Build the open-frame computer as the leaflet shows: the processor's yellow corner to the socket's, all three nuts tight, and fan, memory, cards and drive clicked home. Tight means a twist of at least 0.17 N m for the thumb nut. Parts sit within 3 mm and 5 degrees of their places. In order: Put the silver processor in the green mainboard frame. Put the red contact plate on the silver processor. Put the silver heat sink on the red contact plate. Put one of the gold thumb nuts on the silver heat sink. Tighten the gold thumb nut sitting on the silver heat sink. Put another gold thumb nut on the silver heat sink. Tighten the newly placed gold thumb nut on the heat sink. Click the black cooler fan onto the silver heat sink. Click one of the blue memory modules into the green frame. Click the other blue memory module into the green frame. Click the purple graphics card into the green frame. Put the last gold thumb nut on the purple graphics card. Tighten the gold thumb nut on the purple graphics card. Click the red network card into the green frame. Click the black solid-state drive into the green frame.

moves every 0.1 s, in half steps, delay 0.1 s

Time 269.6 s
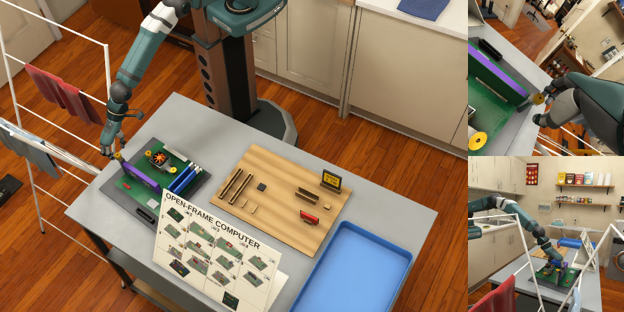C555 R354855507500600501436500423033t515521624i524573625m506565623e421768593

R486502460500498500500i500498500m500506502
R505500461498496501500i500501500m500506502
R518498468498496501500
R528498475498494501500
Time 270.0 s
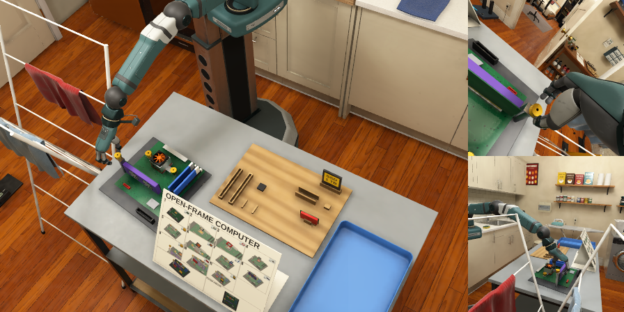C555 R353856500500600501438501422041t510516624i524572625m506572625e421777590

R532500482t506506500
R530500497500496500500t507509500
R527498515t504508499
R524498526t500502500
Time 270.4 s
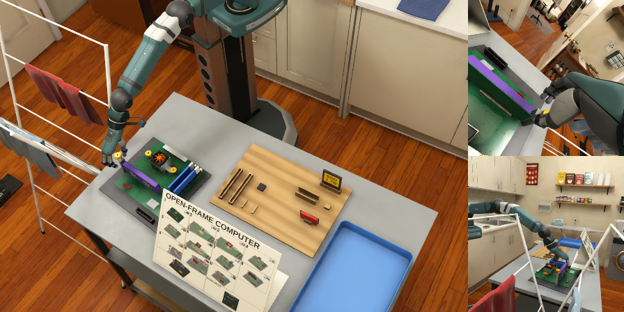C555 R360856499500600501440500420034t517523624i524572625m506572625e424771590

R519498530t499499500
R503500532500504500500
R485500534500506500500
R470502534500506500500t499499500
